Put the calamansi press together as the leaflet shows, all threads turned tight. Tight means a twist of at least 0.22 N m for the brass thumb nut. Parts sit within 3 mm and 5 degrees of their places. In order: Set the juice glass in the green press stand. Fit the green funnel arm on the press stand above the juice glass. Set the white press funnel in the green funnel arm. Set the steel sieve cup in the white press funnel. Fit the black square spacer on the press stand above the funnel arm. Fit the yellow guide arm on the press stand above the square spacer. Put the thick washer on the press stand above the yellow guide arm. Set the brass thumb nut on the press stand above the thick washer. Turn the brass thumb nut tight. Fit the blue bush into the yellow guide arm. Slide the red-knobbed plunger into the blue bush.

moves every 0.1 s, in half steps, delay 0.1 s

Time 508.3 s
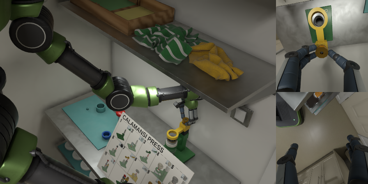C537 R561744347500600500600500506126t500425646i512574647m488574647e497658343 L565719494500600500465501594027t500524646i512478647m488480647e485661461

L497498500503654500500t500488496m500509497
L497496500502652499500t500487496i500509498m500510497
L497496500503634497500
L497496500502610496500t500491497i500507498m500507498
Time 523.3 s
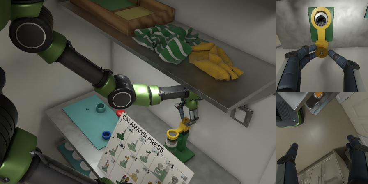C537 R561744347500600500600500506126t500425646i512574647m488574647e497658343 L565719494500600500459500591027t500523645i512478647m488479647e486660461

L496498498501612502500t500476490i500521493m500517494
L496496498502614499500t500478490
L496496498502608499500
L494496500502596499500i500521492
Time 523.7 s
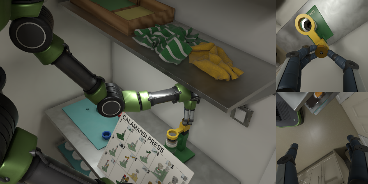C537 R561744347500600500600500506126t500425646i512574647m488574647e497658343 L565719494500600499512501599023t500520645i512479647m488482646e479666459

L494496500502578499500m500514495
L492498499503560500500
L488496502502542499500i500523491m500509496
hold
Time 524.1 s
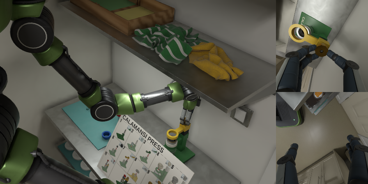C537 R561744346500600500600500506126t500425646i512574647m488574647e496658342 L566719493500600500554499584021t500520644i512478647m488487645e471671459

L488498505500512500500
hold
hold
Li500525490m500506497
L488498505501506502500
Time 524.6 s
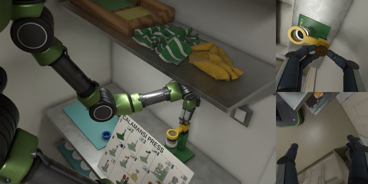C537 R561744347500600500600500506126t500425646i512574647m488574647e496658342 L566719493501600500557499582020t500520644i512478647m488487645e470672459

L488498505501518502500
L487498506501534502500
L487498506500548500500
L487498506500554500500
